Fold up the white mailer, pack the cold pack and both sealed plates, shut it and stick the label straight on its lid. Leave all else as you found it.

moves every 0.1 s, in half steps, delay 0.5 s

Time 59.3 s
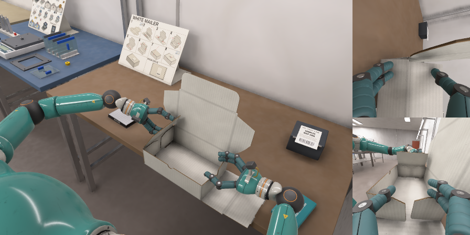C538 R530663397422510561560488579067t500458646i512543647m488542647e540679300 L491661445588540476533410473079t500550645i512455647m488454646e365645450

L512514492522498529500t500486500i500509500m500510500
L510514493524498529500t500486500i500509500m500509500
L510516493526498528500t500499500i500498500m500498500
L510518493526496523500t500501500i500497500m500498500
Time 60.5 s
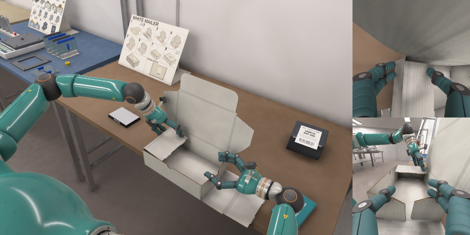C538 R530663397422510561560488579067t500458646i512543647m488542647e540680300 L495669441553584512573463442062t500540646i512461647m488461646e390619446

L499516503512498508500t500495500i500505500m500504500
L499516503511498506500t500495500i500504500m500503500
L498516501512498508500t500496500i500503500m500503500
L497516503512500508500t500496500i500503500m500504500
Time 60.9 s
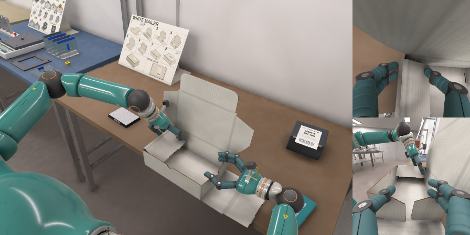C538 R530663397422510561560488579067t500458646i512543647m488542647e540680300 L495672441545586526576478439050t500534645i512467646m488466646e396616444

L497512503509500505500t500496500i500503500m500504500
L497508503504500505500t500496500i500503500
L498508505503500503500t500495499i500504500m500503500
L496508506503500503500t500494499i500504500m500504500
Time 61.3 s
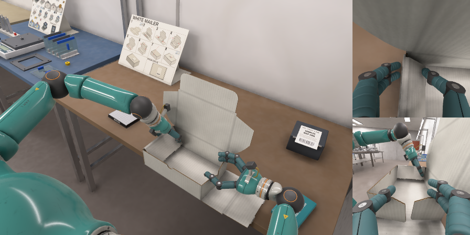C538 R530663397422510561560488579067t500458646i512543647m488541647e540680300 L494675442540585535578488439041t500529645i512471646m488470646e399615443

L496508506503500503500t500493498i500505499m500505499
L496506506503500503500t500493498i500505499m500505499
L495504504t500492498i500505499m500505499
L495504504t500492498i500505499m500505499
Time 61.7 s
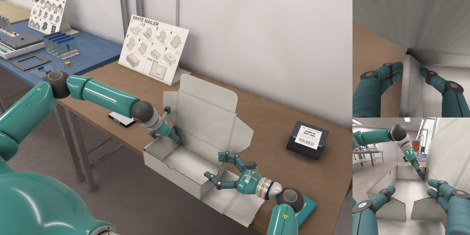C538 R530663397422510561560488579066t500458646i512543647m488541647e540680300 L494676442538584539578493438035t500526645i512475646m488474646e400615442

L494504507499498498500t500491498i500504499m500505499
L493504508498498495500t500491498i500505499m500505499
L492504510497500493500t500489497
L492504510497500493500t500488497i500505499m500505499
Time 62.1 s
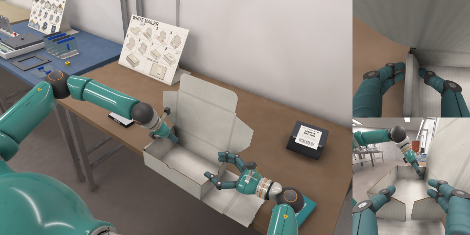C538 R530663397422510561560488579066t500458646i512543647m488541647e540680300 L493677443537584541578496438025t500522644i512480645m488480645e400615442

Lt500487496i500505499m500506499
Lt500486495i500506498
Lt500485494i500506498m500507498
Lt500483494i500508498m500509498
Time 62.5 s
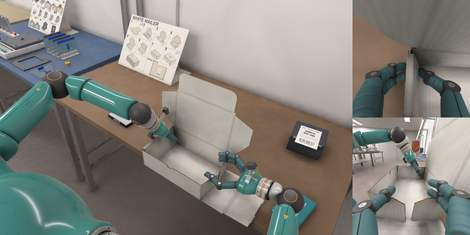C538 R530663397422510561560488579067t500458646i512543647m488541647e540680300 L492677443540583540578492438021t500521644i512483645m488483645e398615443

hold
Lt500482493i500509497m500510497
Lt500481493
Lt500480492i500510496m500511496
hold
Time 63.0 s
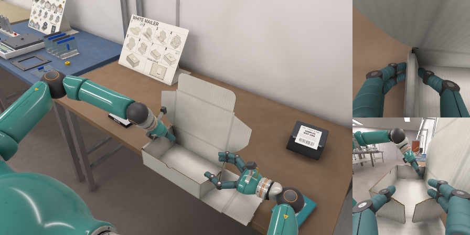C538 R530663397422510561560488579067t500458646i512543647m488542647e540680300 L491677444541582539578490438020t500521644i512484645m488483645e396616444

Lt500479491i500511496m500512495
hold
L497504508492500493500t500478490i500512495m500513495
L495502509486500484500
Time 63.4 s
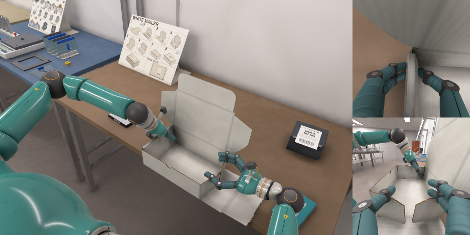C538 R530663397422510561560488579067t500458646i512543647m488542647e540680300 L491677444541582539578490438019t500520645i512484645m488483645e396616444

L495500509484500479500t500478490i500513496m500514495
L496498506484500479500t500477490i500513496m500515495
L498496505489498485500t500478489i500512496m500516494
Lt500481491i500512496m500517494
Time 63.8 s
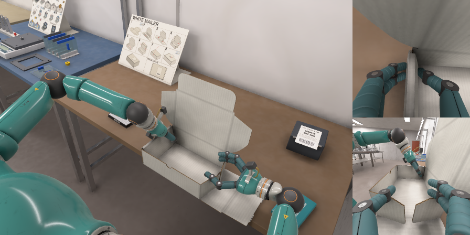C538 R530663397422510561560488579067t500458646i512543647m488542647e540680300 L491677444542582539578490438017t500519644i512485645m488484645e395616444

Lt500480489i500512495m500518493
Lt500479489i500513495m500519493
Lt500477487i500514494m500520492
hold
